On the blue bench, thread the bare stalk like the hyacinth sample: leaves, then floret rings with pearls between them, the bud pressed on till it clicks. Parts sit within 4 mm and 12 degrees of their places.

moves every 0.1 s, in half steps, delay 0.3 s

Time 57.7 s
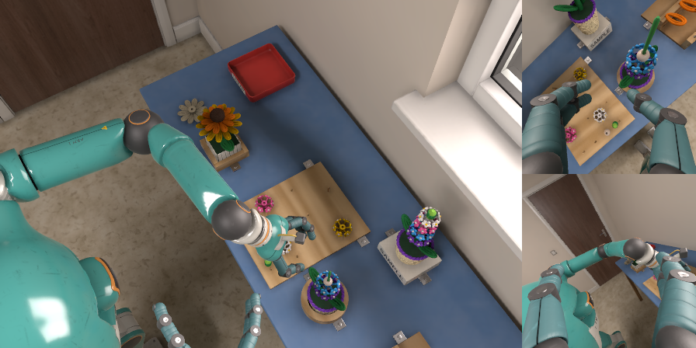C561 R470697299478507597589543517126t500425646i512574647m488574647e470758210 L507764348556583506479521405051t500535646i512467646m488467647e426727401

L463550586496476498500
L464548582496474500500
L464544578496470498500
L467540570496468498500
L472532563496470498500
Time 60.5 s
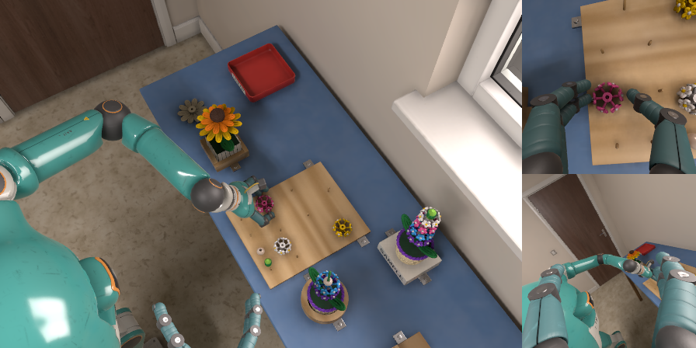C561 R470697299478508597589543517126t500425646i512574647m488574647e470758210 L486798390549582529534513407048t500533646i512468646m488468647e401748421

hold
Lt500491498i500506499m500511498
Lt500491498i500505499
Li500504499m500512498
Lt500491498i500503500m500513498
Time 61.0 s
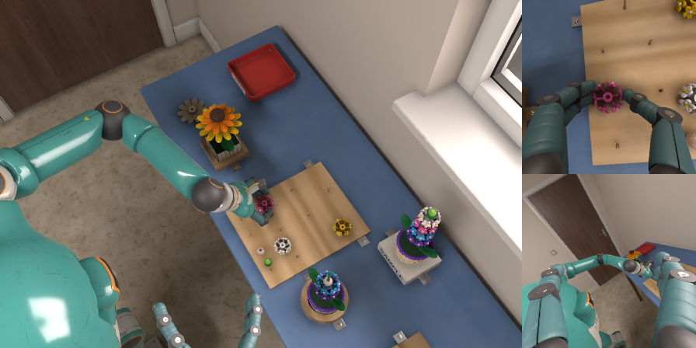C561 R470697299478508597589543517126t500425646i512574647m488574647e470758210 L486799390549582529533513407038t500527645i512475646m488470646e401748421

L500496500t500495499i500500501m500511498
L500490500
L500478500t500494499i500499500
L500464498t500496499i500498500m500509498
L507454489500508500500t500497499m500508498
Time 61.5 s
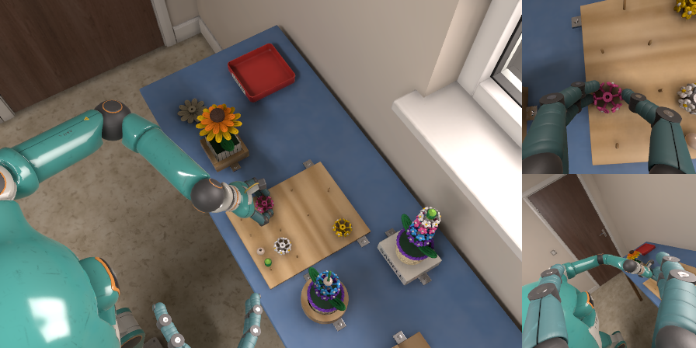C561 R470697299478508597589543517126t500425646i512574647m488574647e470758210 L486798390549582529534513407035t500526645i512479645m488470647e401747421

L515452476500520500500m500507499
L523450463500528500500i500499500
L528450453500534500500
L535446446500536500500
L538440440500536500500
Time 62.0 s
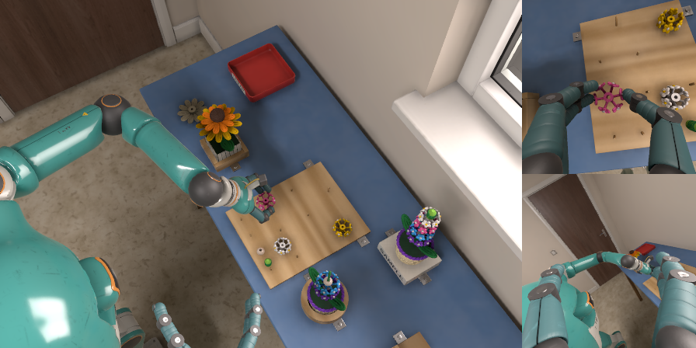C561 R470697299478507597589543517126t500425646i512574647m488574647e470758210 L488789388551582526527513405037t500528645i512477646m488471647e403742422

L542436437500536500500
L545434433498534500500
L545434431498534500500
L545434431500532500500
L545436431500532500500
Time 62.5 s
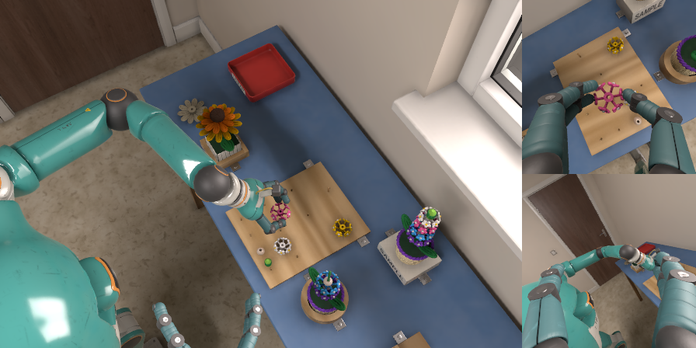C561 R470697299478507597589543517126t500425646i512574647m488574647e470758210 L498773372557582508495514401037t500528645i512476646m488471647e411733419

L543438433500532500500e540470453
L538444438498532500500
L533450444498534498500
L531454449500534498500
L528460453500534500500
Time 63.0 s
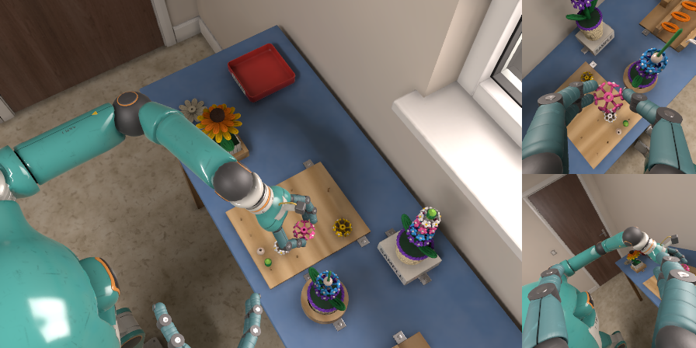C561 R470697299478508597589543517126t500425646i512574647m488574647e470758210 L510756354556582491465513407037t500528645i512476646m488471647e422723407

L523468461500528500500
L515478474500518498500
L508488485500510498500
L503494494
hold
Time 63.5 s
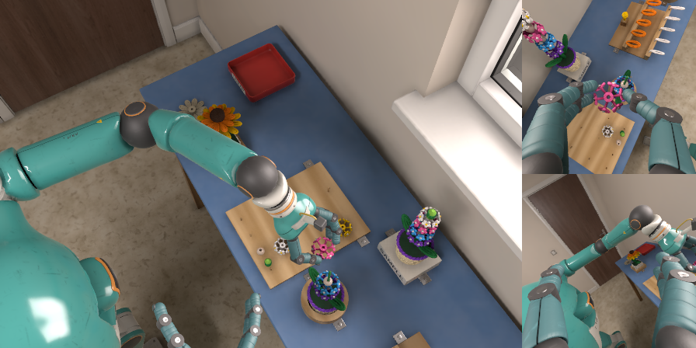C561 R470697299478508597589543517126t500425646i512574647m488574647e470758210 L518744340551582474440513421037t500528645i512476646m488471647e429716396

L500500500500500500500
hold
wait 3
L502502486500502500500
L504504470500504500500
L505504462500506500500
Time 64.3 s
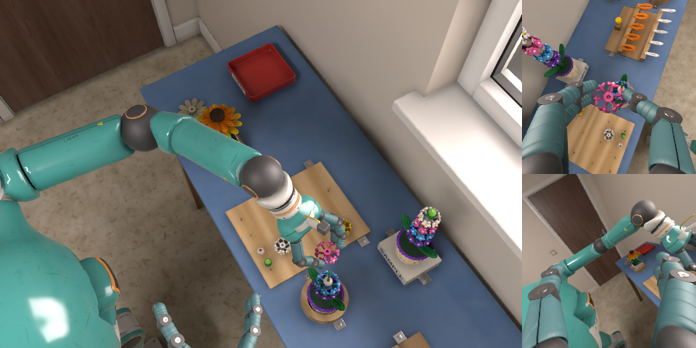C561 R470697299478508597589543517126t500425646i512574647m488574647e470758210 L519743338550582472436513424037t500528645i512476646m488471647e430715394

L504506466500506500500
L503510478
L503514494
L500514500
L500514500
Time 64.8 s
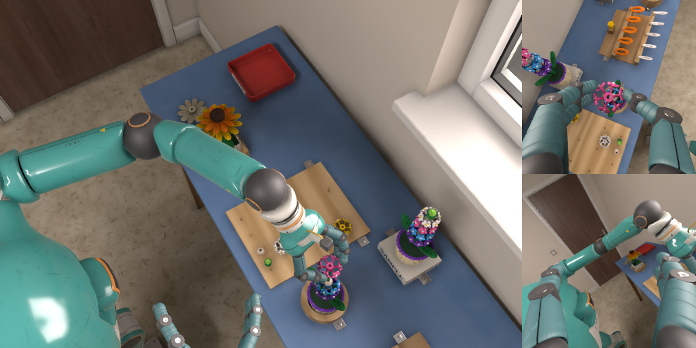C561 R470697299478507597589543517126t500425646i512574647m488574647e470758210 L520744330549582470433513427037t500528645i512476646m488471647e432715389

L500520500
L500530500
L500540500
L500548500
L500546500
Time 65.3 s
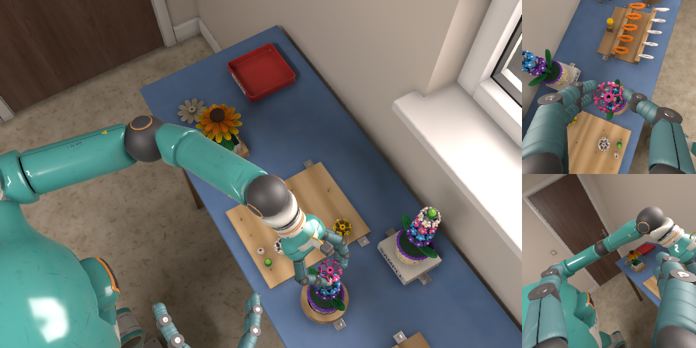C561 R470697299478508597589543517126t500425646i512574647m488574647e470758210 L520749330549582470433513427037t500528645i512476646m488471647e432718389

L500536500
L500520500
hold
hold
hold
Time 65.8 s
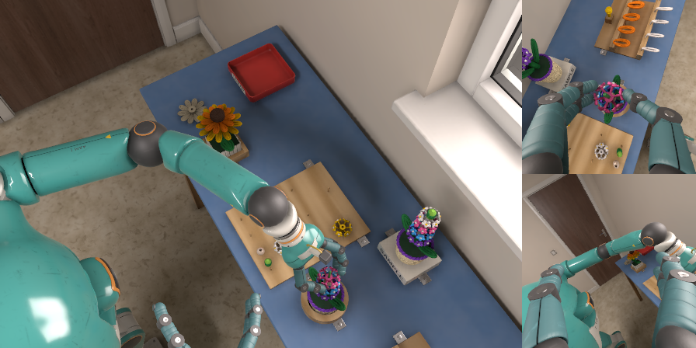C561 R470697299478508597589543517126t500425646i512574647m488574647e470758210 L520759330549582470433513427037t500528645i512476646m488471647e432724390

Lt500498499m500503499
Lt500499500m500501500
Lt500501500i500498500m500498500
Lt500503500i500497500m500497500
Lt500504500i500495500m500496500
Lt500508500i500490500m500493500
Li500490501m500495500
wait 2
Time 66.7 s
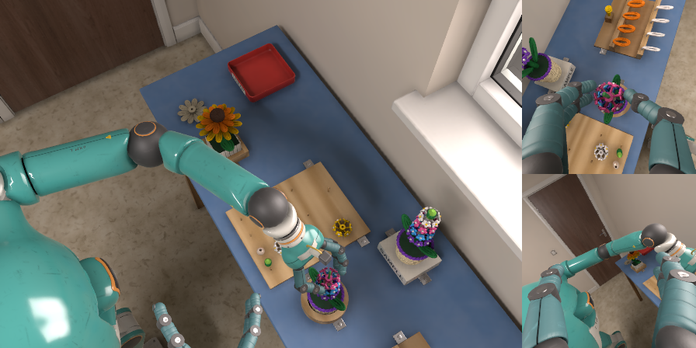C561 R470697299478508597589543517126t500425646i512574647m488574647e470758210 L520760330549582470433513427043t500531645i512474646m488468647e431724390

Li500498500
hold
hold
L495484505t500492501i500509500m500509500
L488468515t500488500i500512500m500512499
L470464532t500488500i500512500m500512500
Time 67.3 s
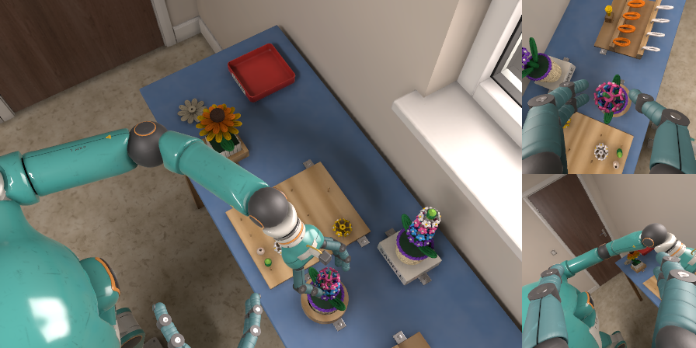C561 R470697299478508597589543517126t500425646i512574647m488574647e470758210 L520760330549582470433513427057t500537645i512463647m488463647e431724390

L453472551500504500500t500498500i500501500m500501500
L443496555504516499500t500493498i500505499m500506499
L441524551508526499500t500497500i500504500m500504500e460528562
L436546548506520501500t500496500i500505500m500505500
L429556552t500500501i500501500m500501500
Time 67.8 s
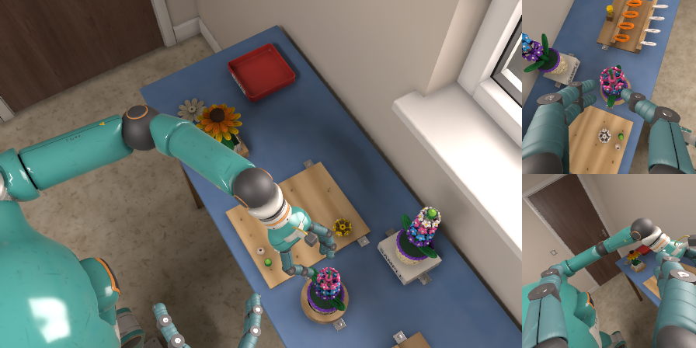C561 R470697299478507597589543517126t500425646i512574647m488574647e470758210 L512753338549582469431514429036t500526645i512474647m488473647e428722399

L425564553500500500500t500490497i500507498m500508498
L427566549500496500500t500499500i500502500m500502500
L438572541500500502500t500495499i500504499m500504499
L450578532502508502500t500504502i500499501m500498501
L465578522506518501500t500503501
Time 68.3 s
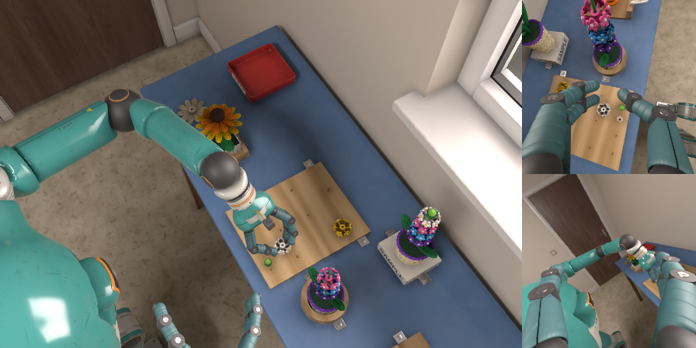C561 R470697299478507597589543517126t500425646i512574647m488574647e470758210 L493767352546582467424517437021t500518644i512480646m488481646e413732417

L478570511508524499500
L489554507508522499500
L494536501506516499500
L498518500
L500506500
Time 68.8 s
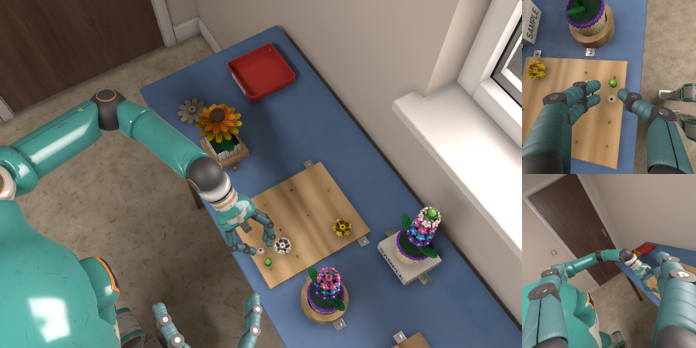C561 R470697299478508597589543517126t500425646i512574647m488574647e470758210 L483786358541584465417519448024t500521645i512480646m488480647e400742424

hold
L500500500
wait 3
L502510502500506500500
L502522502500512500500
L502530502500510502500
L501532504500508502500
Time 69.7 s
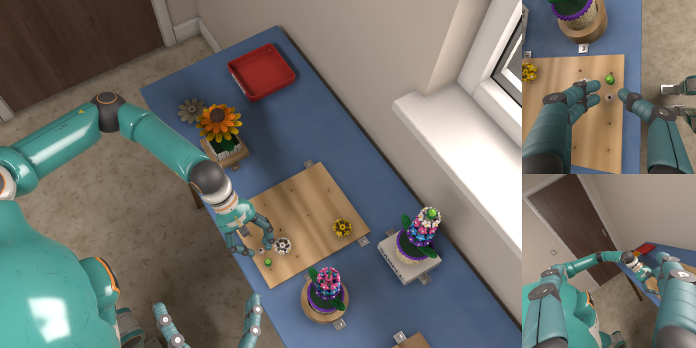C561 R470697299478508597589543517126t500425646i512574647m488574647e470758210 L482790358540585465415521452024t500521645i512480646m488480647e400743424

L502530502500504500500
L502526500
L500516500
hold
hold
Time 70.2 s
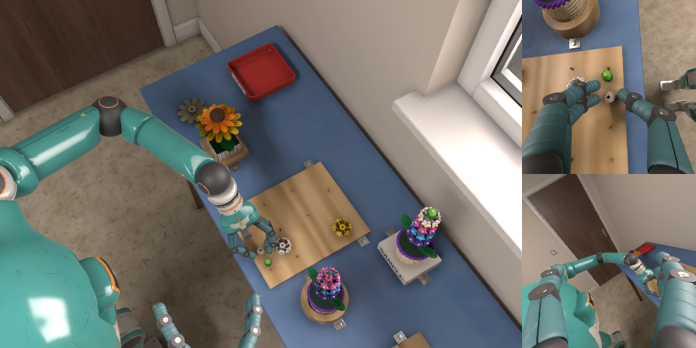C561 R470697299478508597589543517126t500425646i512574647m488574647e470758210 L483797359537585462411520459024t500521645i512480646m488480647e400746423

Lt500497500i500504500m500504500
Lt500496500i500505500m500505500
Li500505500m500505500
Lt500496500i500505500m500505500
Lt500496501m500501500
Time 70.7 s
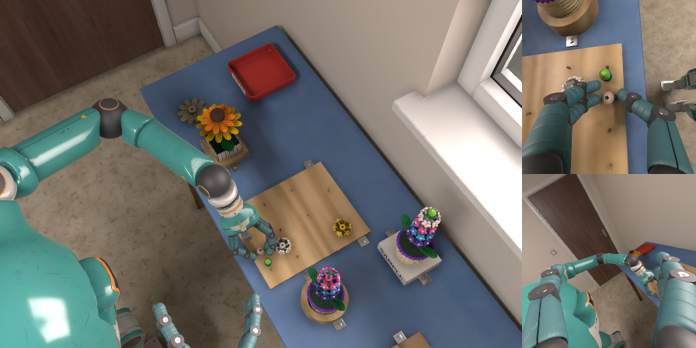C561 R470697299478508597589543517126t500425646i512574647m488574647e470758210 L483799359537585462411520459021t500520645i512482647m488482647e399747423

Lt500501500i500501500m500501499
Lt500499499i500501499m500503499
Lt500496497i500504498m500506498
Lt500496498i500503498
Lt500499500i500501500m500504499
hold
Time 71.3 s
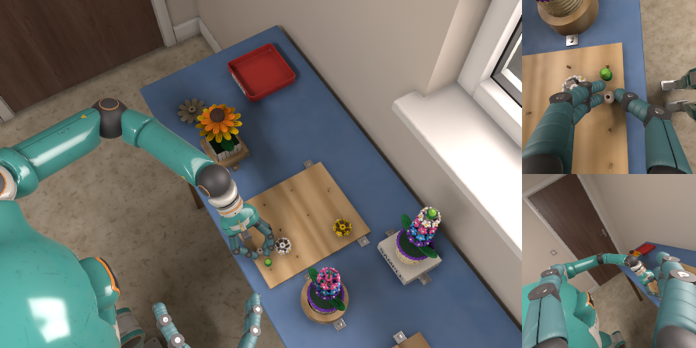C561 R470697299478508597589543517126t500425646i512574647m488574647e470758210 L483799359537585462411520459013t500516645i512487646m488484647e399747423

L500494500
L500484500
L500472498t500498500
L502462496500498500500
L512446487500490500500t500498500i500502500m500502500
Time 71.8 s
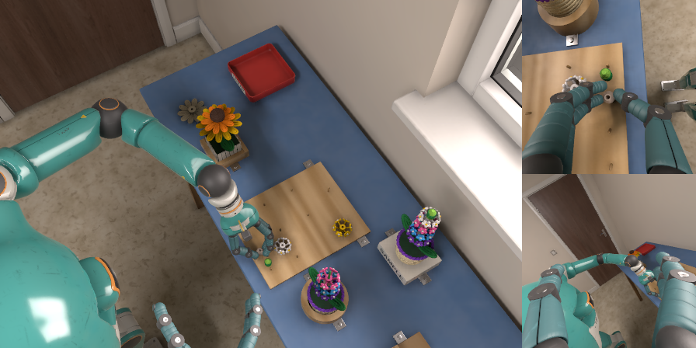C561 R470697299478508597589543517126t500425646i512574647m488574647e470758210 L483798359537585462411520459010t500515645i512489646m488485647e399747423

L521436476500480500500t500500501i500499501m500499501
L519456480500484500500t500499500i500501500m500501500
Lt500501501i500498501m500499501
hold
Lt500503500i500497500m500497500
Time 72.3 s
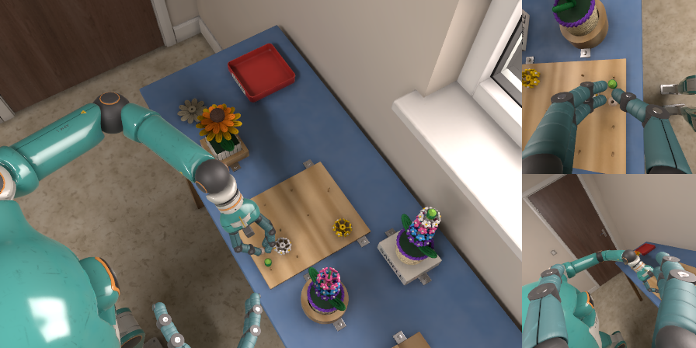C561 R470697299478508597589543517126t500425646i512574647m488574647e470758210 L485787356540585465414520452006t500512645i512490646m488489646e403741422

L494506503500504500500t500508500i500491500m500492500
L485516508500510500500m500492500
L480522514500512500500
L482522514500512500500
L487516508500510500500
